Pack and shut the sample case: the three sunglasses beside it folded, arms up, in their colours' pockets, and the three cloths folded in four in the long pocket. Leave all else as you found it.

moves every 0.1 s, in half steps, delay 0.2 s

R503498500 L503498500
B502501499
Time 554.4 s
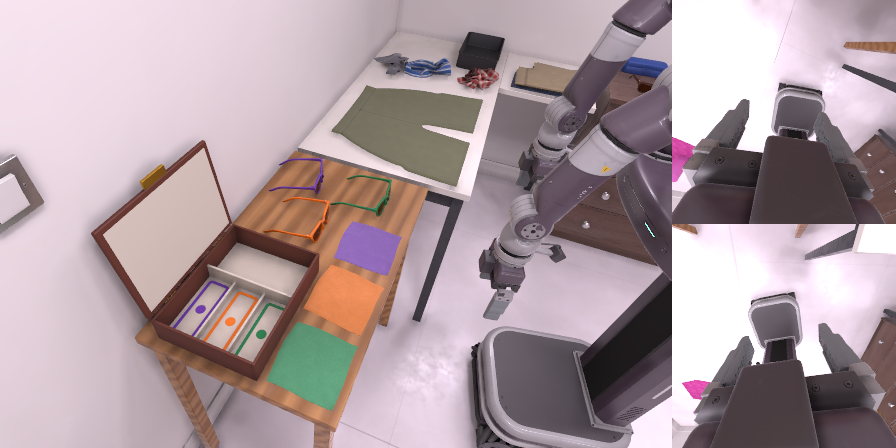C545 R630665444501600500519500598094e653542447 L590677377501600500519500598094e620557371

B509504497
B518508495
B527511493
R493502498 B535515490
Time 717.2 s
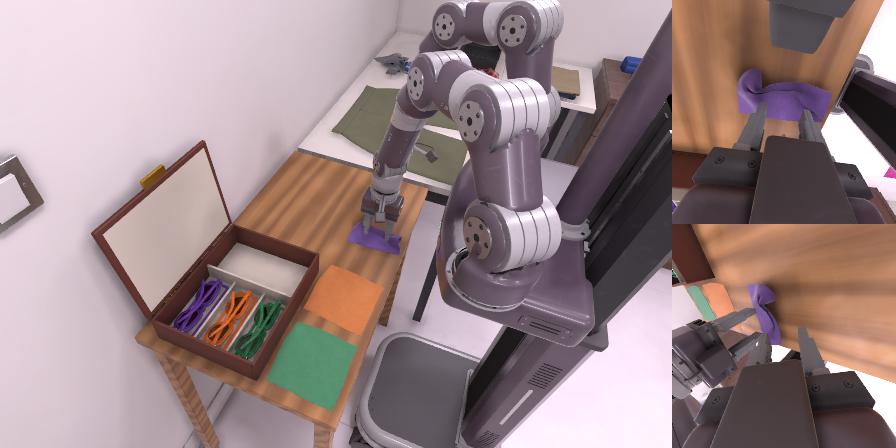C545 R546687464477579443530561573040e571575482 L538697439500600500592500461047e547575412

L502510499500498500500
L503502498500498500497
L502498499500500500496
L500498497500500500508
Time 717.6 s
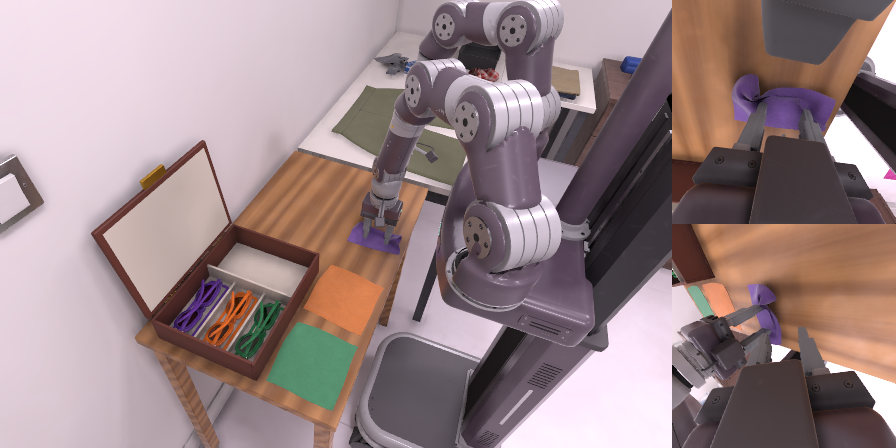C545 R546687464477579443530561573040e571575482 L539701440500600500592500462047e547580413

hold
hold
L502498499
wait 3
L500500497
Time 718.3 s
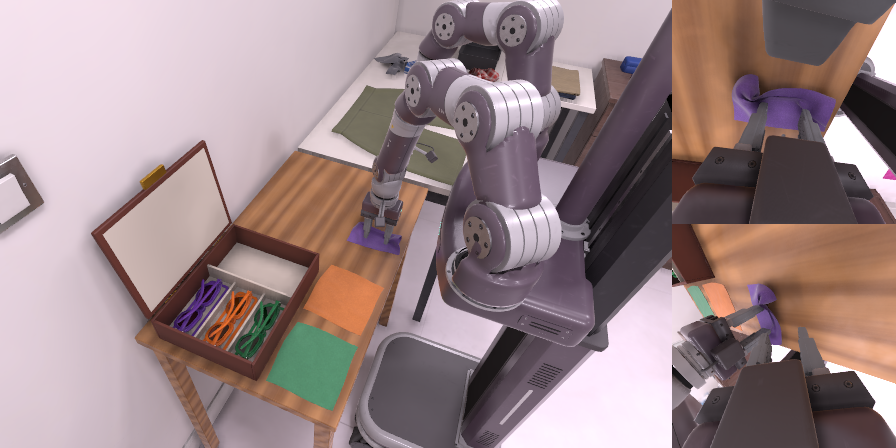C545 R546687464477579443530561573040e571575482 L539701440500600500592500462045e547579413

L500502497
L500504497
L502504499
L502504499
L500504497
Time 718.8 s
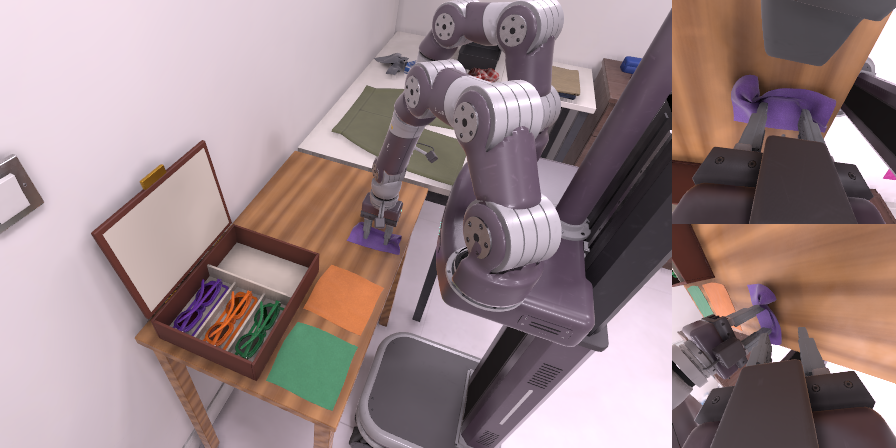C545 R546687464477579443530561573040e571575482 L539702440500600500592500462045e547580414

L500504497
L500504497
L502504499
L502504499503500500496
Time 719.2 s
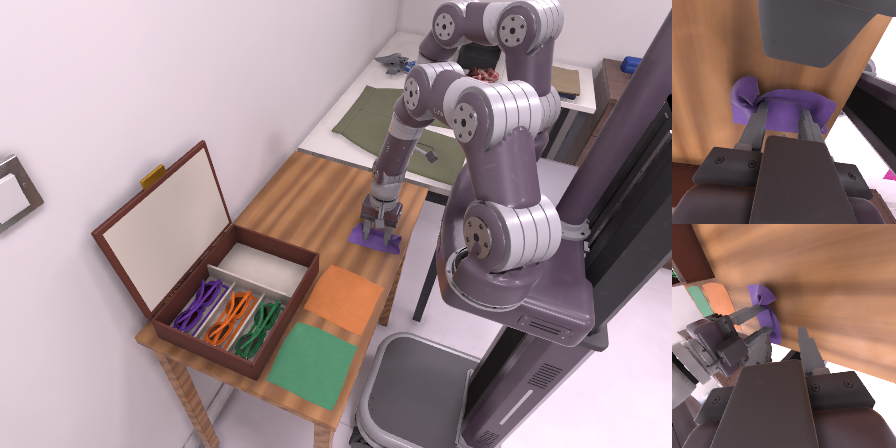C545 R546687464477579443530561573040e571575482 L539703440500600500592500462045e547581414

L500504497
L500506497500500500500
L500504497
hold
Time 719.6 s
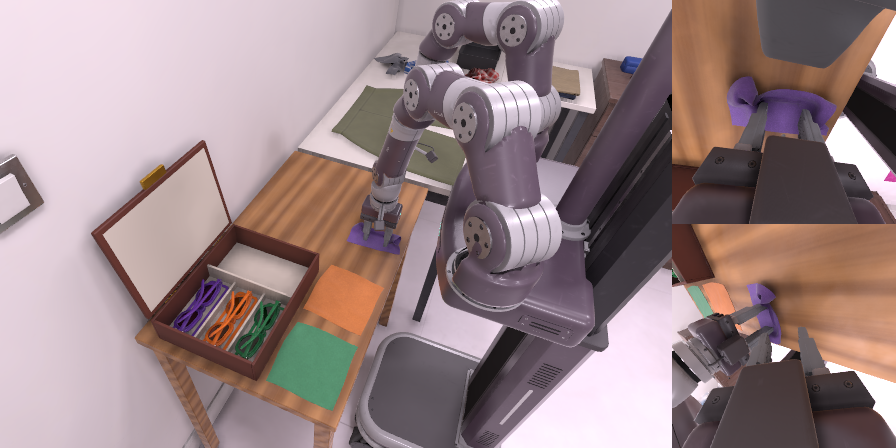C545 R546687464477579443530561573040e571575482 L539703440500600501592500462045e547582414

hold
L500502497501500502495
hold
L500504497501500502496
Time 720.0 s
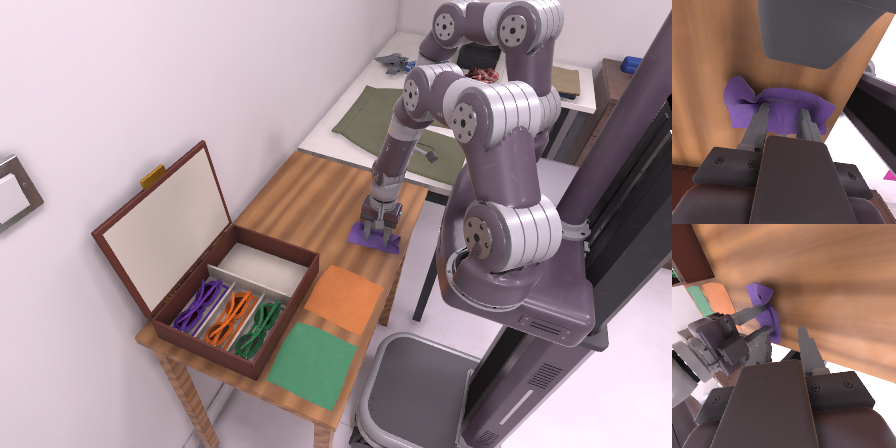C545 R546687464477579443530561573040e571575482 L539703440501600500592499462037e546582414

hold
L500504497500500500497
hold
L499502498500500500497
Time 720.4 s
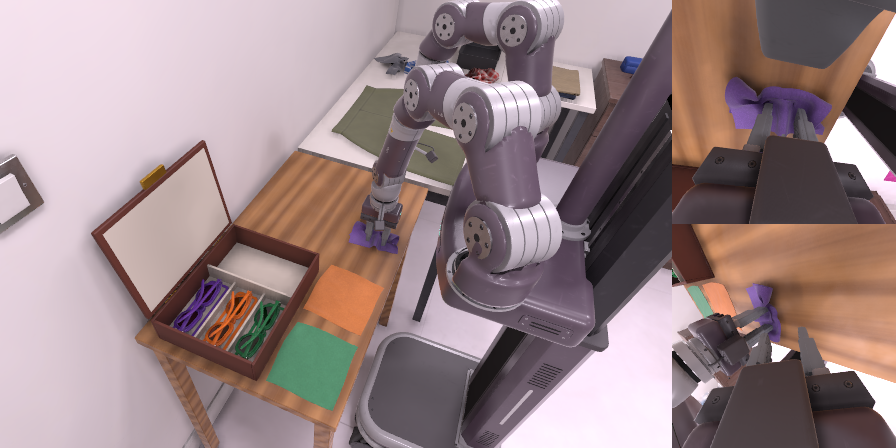C545 R546687464477579443530561573040e571575482 L539703440500600500592500462030e547582414

hold
L500504497500500503496
hold
hold
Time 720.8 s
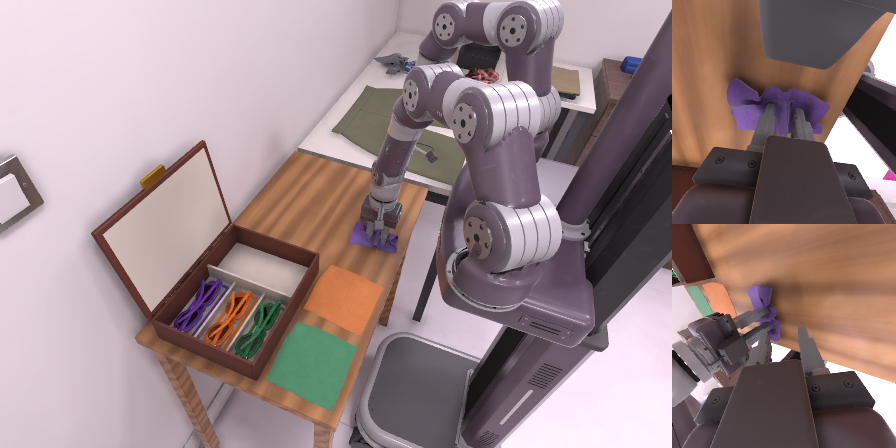C545 R546687464477579443530561573040e571575482 L539703440501600500592499462023e546582414

L500502497
hold
L500504497
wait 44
L500502497500500500495
hold
L500504497
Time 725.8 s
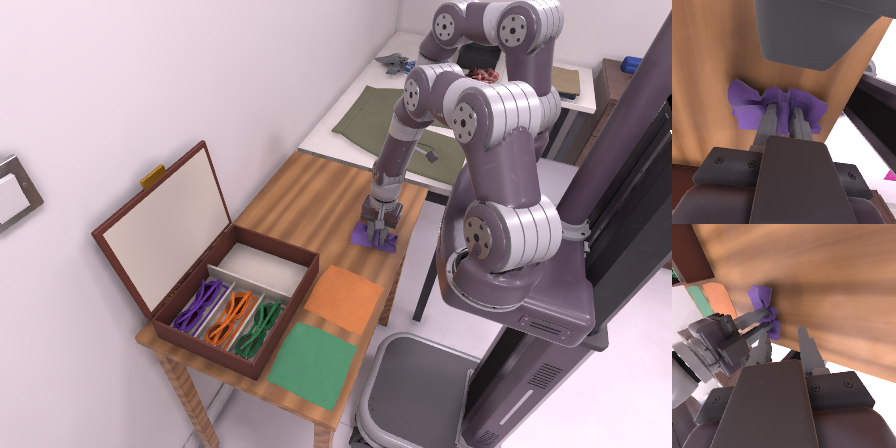C545 R546687464477579443530561573040e571575482 L539703440500600500592500462023e547582414

hold
L500504497501500502496
hold
L500504497500500500497
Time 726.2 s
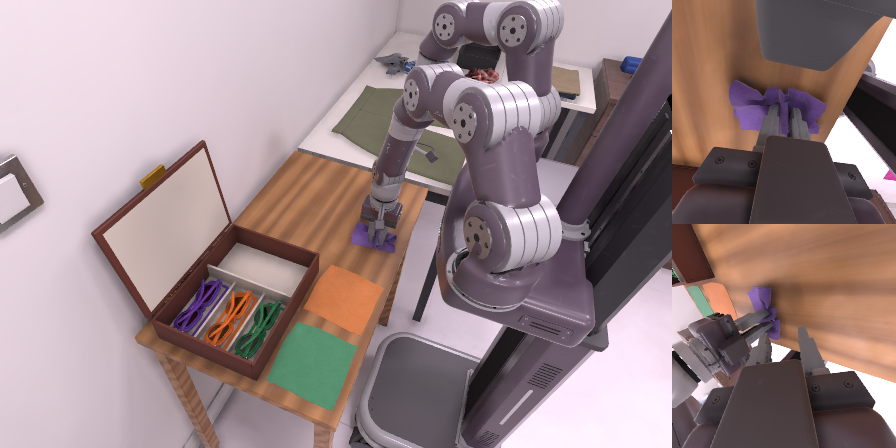C545 R546687464477579443530561573040e571575482 L539703440500600500592500462015e547582414

hold
L498504497500500500497
hold
L500504497501500502497
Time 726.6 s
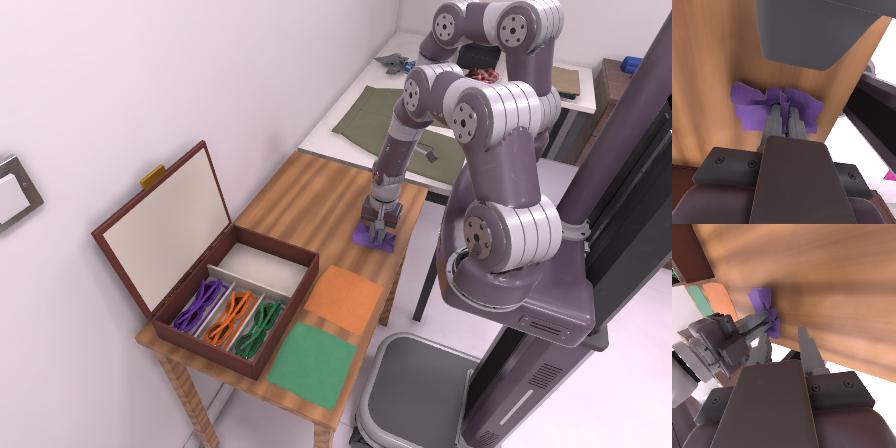C545 R546687464477579443530561573040e571575482 L539703440500600500592500462012e547582414

hold
hold
L500502497
hold
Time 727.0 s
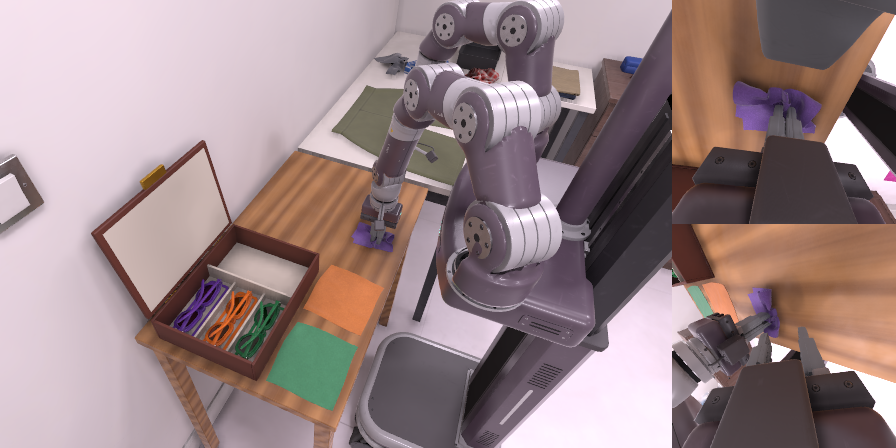C545 R546687464477579443530561573040e571575482 L539703440500600500592500462006e547582414

L500504497500500500490
hold
hold
hold
hold
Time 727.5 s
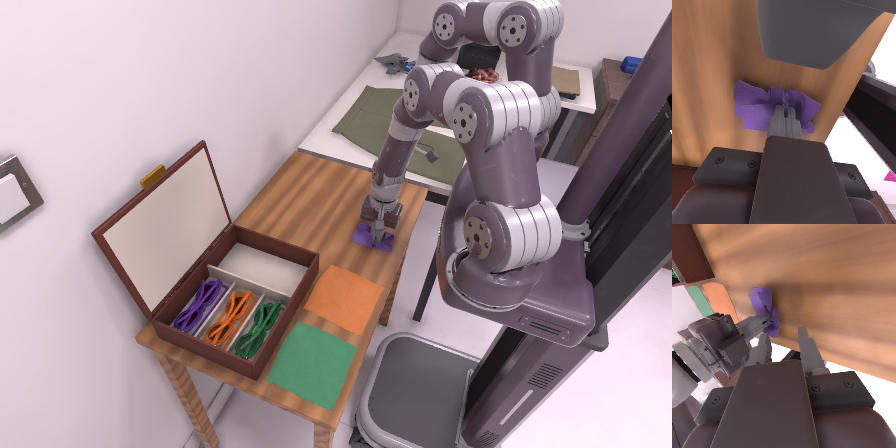C545 R546687464477579443530561573040e571575482 L539703440500600500592500462003e547582414

L500496497
L500490497
L500482497
L500474497
L500472497
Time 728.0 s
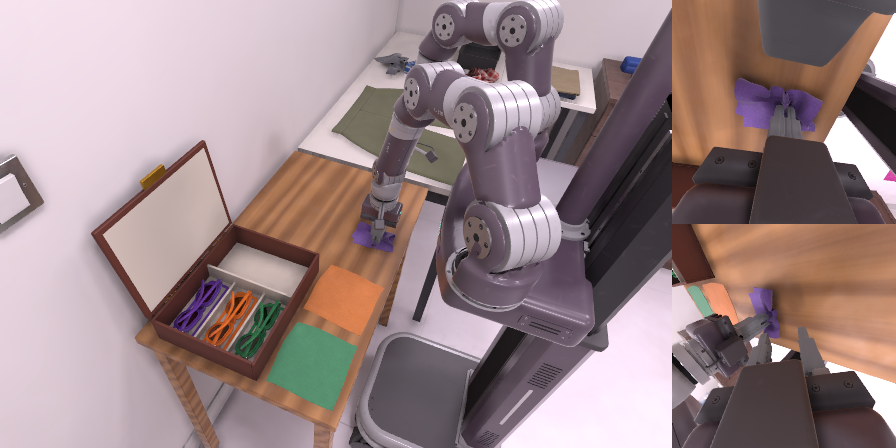C545 R546687464477579443530561573040e571575482 L539702440500600500592500462003e547581414

L500472497498500501500
L502470499
L502470499
L502470499
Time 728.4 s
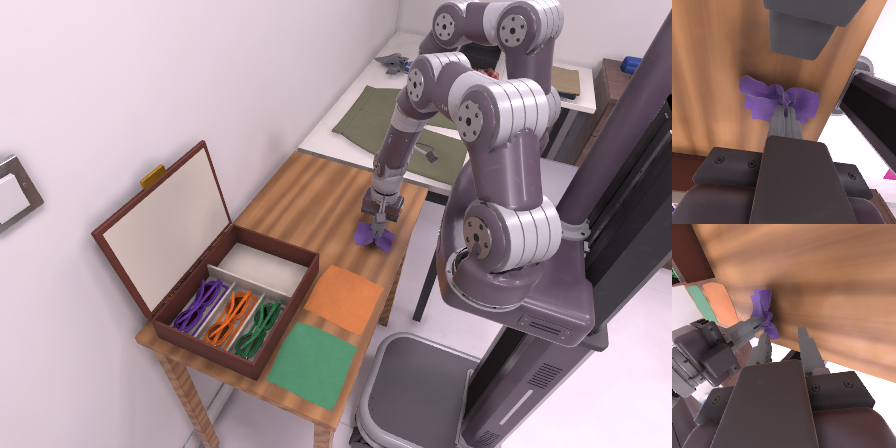C545 R546687464477579443530561573040e571575482 L539696440500600500592500462003e547576412

L500472497
L500472497
L500472497
L500476497
